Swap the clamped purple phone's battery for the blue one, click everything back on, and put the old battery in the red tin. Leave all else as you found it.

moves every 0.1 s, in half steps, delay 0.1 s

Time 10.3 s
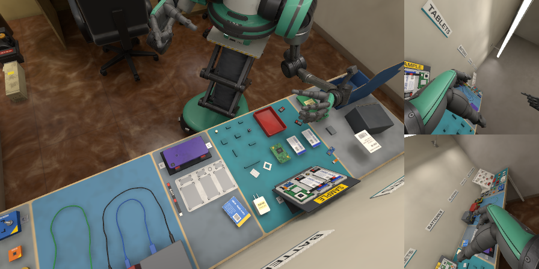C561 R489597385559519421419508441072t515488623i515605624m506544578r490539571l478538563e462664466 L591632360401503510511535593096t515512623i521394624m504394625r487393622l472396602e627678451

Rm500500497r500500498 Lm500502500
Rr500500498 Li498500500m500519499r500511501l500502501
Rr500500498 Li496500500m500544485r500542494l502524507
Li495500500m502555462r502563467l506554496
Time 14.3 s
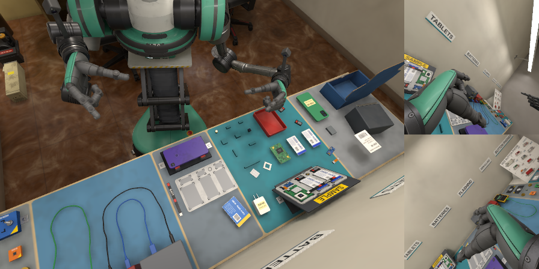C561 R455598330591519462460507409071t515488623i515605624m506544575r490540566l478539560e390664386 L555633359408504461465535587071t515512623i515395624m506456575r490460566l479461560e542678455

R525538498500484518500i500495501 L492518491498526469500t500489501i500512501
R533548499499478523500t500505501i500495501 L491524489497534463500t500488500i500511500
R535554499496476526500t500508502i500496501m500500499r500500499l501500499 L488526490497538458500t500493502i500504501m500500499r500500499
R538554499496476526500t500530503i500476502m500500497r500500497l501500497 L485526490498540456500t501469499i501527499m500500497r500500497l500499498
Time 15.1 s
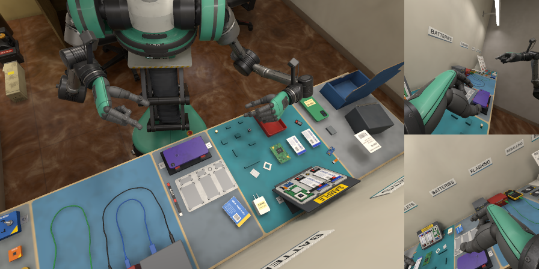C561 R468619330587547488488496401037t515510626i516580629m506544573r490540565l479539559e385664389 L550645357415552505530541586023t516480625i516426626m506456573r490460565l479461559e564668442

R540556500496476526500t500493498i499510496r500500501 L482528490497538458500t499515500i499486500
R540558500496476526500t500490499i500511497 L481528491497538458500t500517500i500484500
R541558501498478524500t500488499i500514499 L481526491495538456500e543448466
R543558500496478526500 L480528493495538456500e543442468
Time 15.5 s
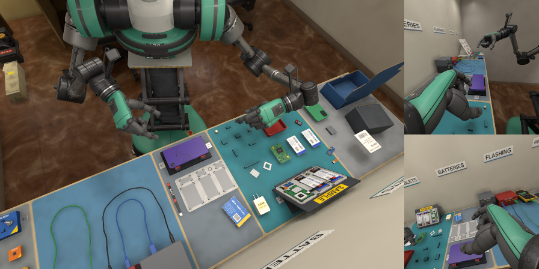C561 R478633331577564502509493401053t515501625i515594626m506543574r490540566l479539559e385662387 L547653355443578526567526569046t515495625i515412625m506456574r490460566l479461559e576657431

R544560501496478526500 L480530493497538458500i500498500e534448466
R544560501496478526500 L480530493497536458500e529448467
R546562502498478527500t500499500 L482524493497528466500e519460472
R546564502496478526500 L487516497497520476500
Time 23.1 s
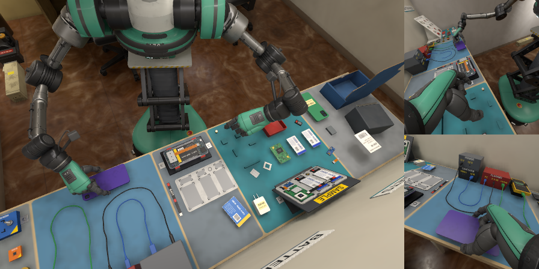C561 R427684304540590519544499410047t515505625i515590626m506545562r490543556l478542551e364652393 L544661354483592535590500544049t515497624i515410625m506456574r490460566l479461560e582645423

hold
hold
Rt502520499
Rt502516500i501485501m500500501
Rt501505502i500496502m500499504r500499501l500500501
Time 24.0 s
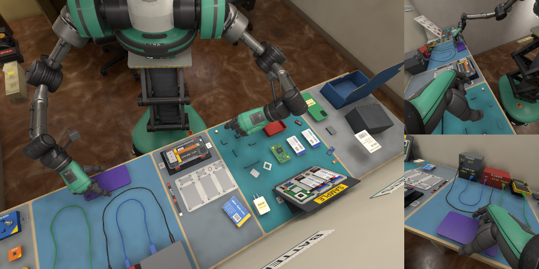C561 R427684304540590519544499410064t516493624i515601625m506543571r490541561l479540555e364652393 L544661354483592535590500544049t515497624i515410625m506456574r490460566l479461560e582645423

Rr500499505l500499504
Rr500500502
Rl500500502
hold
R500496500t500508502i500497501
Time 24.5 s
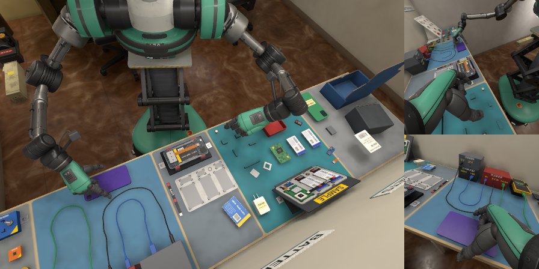C561 R427684304540590519544499410071t516488623i515604624m506543574r490540566l478539560e364652393 L544661354483592535590500544049t515497624i515410625m506456574r490460566l479461560e582645423

R500478500500500503500t500514501i500492501
R505458504499500504500t500515500i500488501
R526442512495500509500t499512495i499490500
R554438523493500515500t499511488i500495498
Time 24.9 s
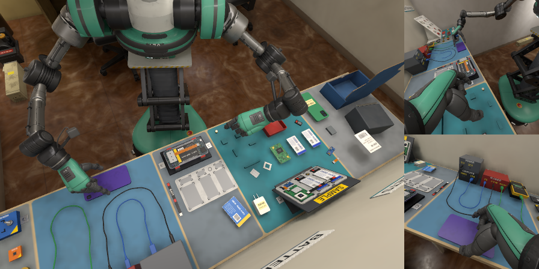C561 R429677305537591517544499410048t516504623i515591626m506543574r490540566l478539560e363650391 L544661354483592535590500544049t515497624i515410625m506456574r490460566l479461560e582645423

R578454532491500519500t500511485i500493490
R591476539491500519500t500505491i501489483
R597492541493500518500t500501498i501493491
R599498541493500518500t500506497i500496499m500500499r500500499l501500499
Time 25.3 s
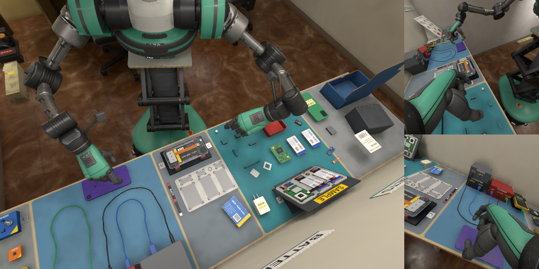C561 R447670312524596512544500410033t515514610i516579612m506543574r490540566l478539560e368650386 L544661354483592535590500544049t515497624i515410625m506456574r490460566l479461560e582645423

R599500541493500518500t500501497i500499496m500500501r499500500l501500500
R599500541491500519500t500504498i500496497m500500499r500500499l500500499
R599500541490500518500t500506500i501493497m500500497r500500497l500500498
R598500539491500516500t500500499i499501500m500501500r500500501l500500501
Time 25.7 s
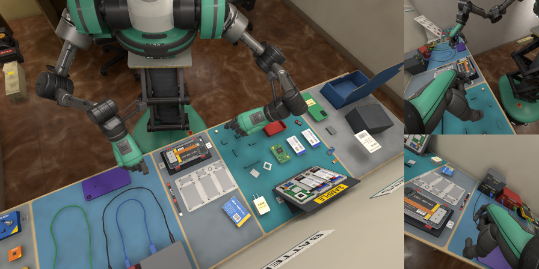C561 R467670320512599505543500410026t515518608i516576611m506543573r490540565l479539559e382652379 L544661354483592535590500544049t515497624i515410625m506456574r490460566l479461560e582645422

R595504540493500518500t500496499i500503497m500500502r500500501l500500501
R586506538493500518500r500500502
R560512525494500510500t500497500i500502498m500500501
R529516512496500505500i500501500e522498493
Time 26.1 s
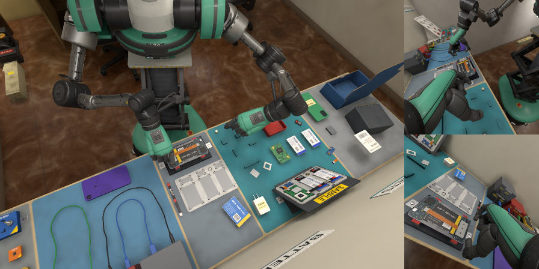C561 R483671327501600501543500410031t516515607i516578608m506543574r490540566l478539560e394652374 L544661354483592535590500544049t515497624i515410625m506456574r490460566l479461560e582645423

R507512504
hold
hold
hold
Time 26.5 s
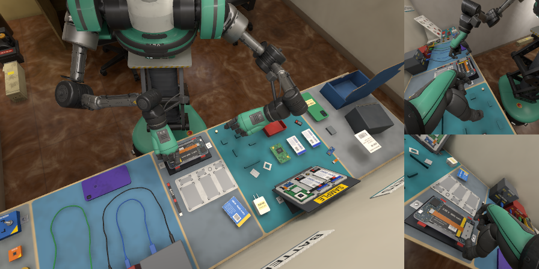C561 R485673327500600500543500410031t515515607i516579608m506544574r490540566l478539560e397652373 L544661354483592535590500544049t515497624i515410625m506456574r490460566l479461560e582645423

R502512501502498501500
R502524501
R500528500
R500526500
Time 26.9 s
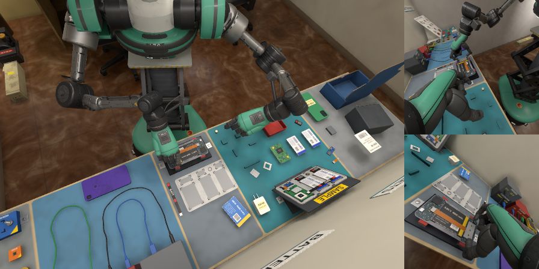C561 R486677328500600500544501410031t515515607i516579608m506544574r490540566l478539560e397653374 L544661354483592535590500544049t515497624i515410625m506456574r490460566l479461560e582645423

R500520500
R500514500
hold
hold
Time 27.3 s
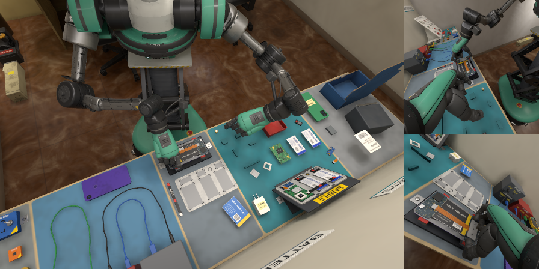C561 R486680328500600500544501410031t515515607i516579608m506544574r490540566l478539560e397654375 L544661354483592535590500544049t515497624i515410625m506456574r490460566l479461560e582645423

hold
Rt501505499i501495499
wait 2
Rt501504500i500501500
hold
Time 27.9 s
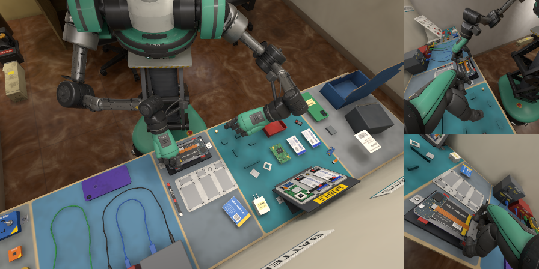C561 R486680327500600500544501410025t516520606i517576607m506544574r490540566l478539560e397654375 L544661354483592535590500544049t515497624i515410625m506456574r490460566l479461560e582645423

Rt500502499i500496499
Ri501494499m500500498r500500498l501500499
Rm500500497l501500498
Rt500503499r500500497
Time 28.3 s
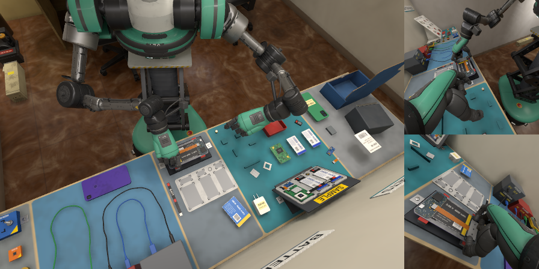C561 R486680327500600500544500410025t517519606i517575607m506544573r490540565l479539559e397654375 L544661354483592535590500544049t515497624i515410625m506456574r490460566l479461560e582645423

Rt500504499i501494499m500500498l500501498
Rt500505499m500500498
Rt500506499i501493498r500501498l500501499
Ri501492498l500500499
Rt500507499m500500499
Rt500508498i501491497l500500499
Ri501490497m500500499r500500499
hold
Rt500510498i501489497m500500499l501500499
hold
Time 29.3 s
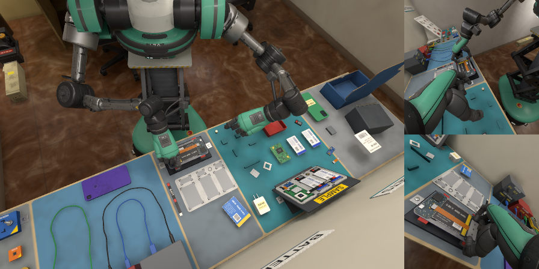C561 R486680327500600500544501410025t516520607i516576608m506544568r490541560l479540555e397654375 L544661354483592535590500544049t515497624i515410625m506456574r490460566l479461560e582645423

Rt500511497i502488496m500500498r500501499
hold
Rt500512496i502486495l500500499
hold
R500498500t501513496i503485495r500500499
R500496500
R500492500t501515496i503484494m500501499r499500499l500501499
R502490501
R502484501t500518494i502481493m500500499r500500499
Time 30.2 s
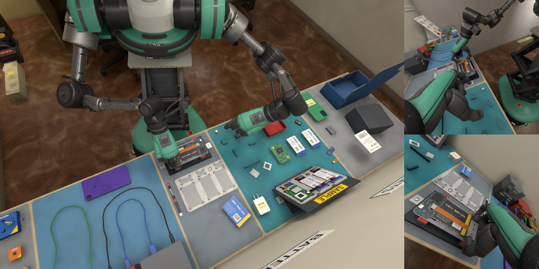C561 R486680327499600501544501410025t517520607i517575608m506544566r490542559l478541553e397654375 L544661354483592535590500544049t515497624i515410625m506456574r490460566l479461560e582646423

R500478503
R500476503t501519493i503480492m500500499r500501499l500500499
R499474502
R500476500t501520492i504479491m500500499r500501499
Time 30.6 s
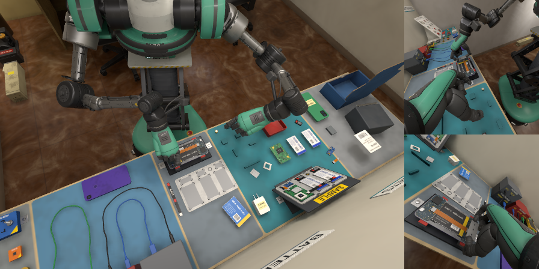C561 R486675328500600500544500410025t517520608i516575608m506544565r490542558l478541552e397653373 L544661354483592535590500544049t515497624i515410625m506456574r490460566l479461560e582645423

hold
Rt501522491i503478490m500500499r500500499
hold
Rt501523491m500501499l500501499
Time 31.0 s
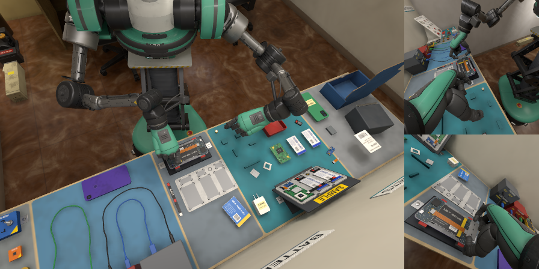C561 R486673328500600500544500410025t517520608i516575608m506544564r490543557l478541552e398652373 L544661354483592535590500544049t515497624i515410625m506456574r490460566l479461560e582645423

R490502497t502523490i505477489r500500499
R472508492501500498500
R446518486501500496500
R423528482501500496500
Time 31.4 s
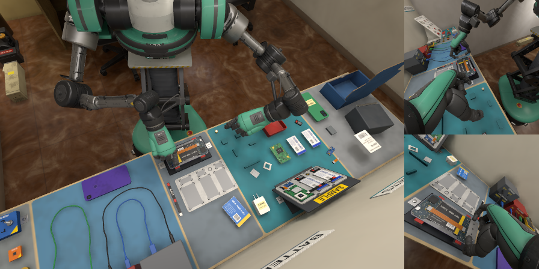C561 R480675326501600501544500410025t517521607i520575609m506545564r490543556l478542551e393653375 L544661354483592535590500544049t515497624i515410625m506456574r490460566l479461560e582645423

R413534478501500496500
R419538481502502494500e426498537
R438540483
R464538490501500498500
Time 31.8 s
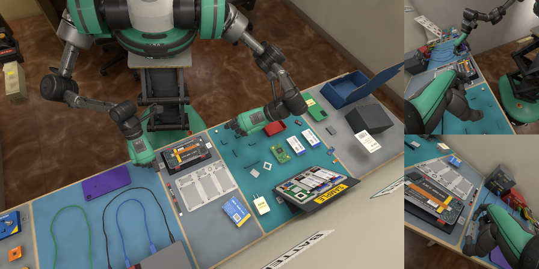C561 R464683322504600502543500410025t517521607i520575609m506545564r490543556l478542551e378654382 L544661354483592535590500544049t515497624i515410625m506456574r490460566l479461560e582645423

R484532497501500498500
R496520499
R500510500
hold
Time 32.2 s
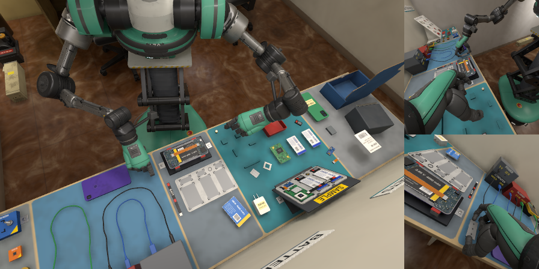C561 R462688321505600502543500410025t517521607i520575609m506545564r490543556l478542551e376655384 L544661354483592535590500544049t515497624i515410625m506456574r490460566l479461560e582645423

hold
hold
R500500500t501512496i500487495
Rt501500500i500499500
R500498500t500499500i500501500
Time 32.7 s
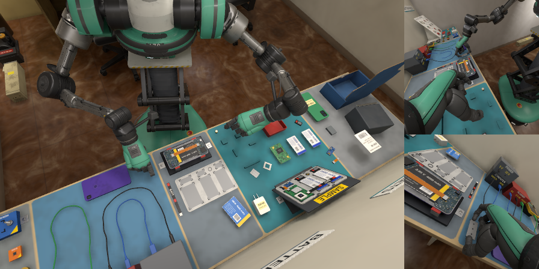C561 R462688322505600502543500410025t517520607i520575609m506545564r490543556l478542551e376655384 L544661354483592535590500544049t515497624i515410625m506456574r490460566l479461560e582645423

Rt499498500i500502500
R500496500t499497500i500503500
R500490500t499495501i499504502m500499503r500499502l501499502
R500476500i497502500m500499506r500497503l500499503
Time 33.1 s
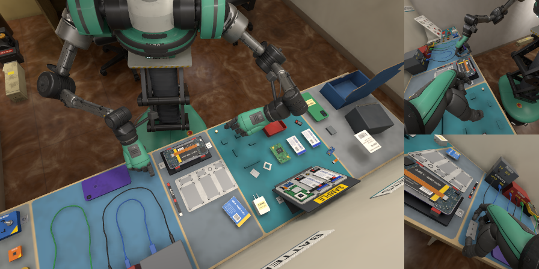C561 R462687321505600502543500410029t516517608i519578609m506545564r490542557l478542552e377654384 L544661354483592535590500544049t515497624i515410625m506456574r490460566l479461560e582645423

R503460503t499498500m500498507r500498506l501498505
R518442507499500502500i498500499m500500506r500499504l500499504
R536434513499498504500m500500505r500500503l500500503
R559448517498498506500i499500500r500500502l500500502
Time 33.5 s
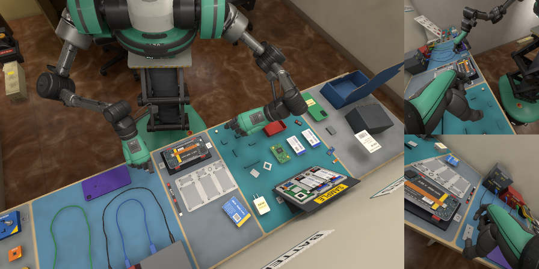C561 R466676323504600502544500410031t516515608i517579609m506544572r490540562l478540557e380652380 L544661354483592535590500544049t515497624i515410625m506456574r490460566l479461560e582645423

R578472523r500500502
R585492523499500504500r500500502l501500501
R580502521497500503500r500500502l501500501
R554508514497500503500r500500502
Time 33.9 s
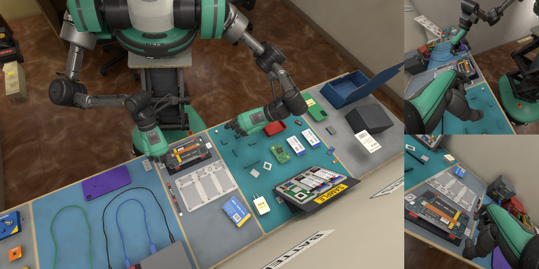C561 R482673327501600500544500410031t516515608i516579609m506544574r490540565l479540558e394653374 L544661354483592535590500544049t515497624i515410625m506456574r490460566l479461560e582645423

R525514508l500499501
R506510502
R500504500
hold
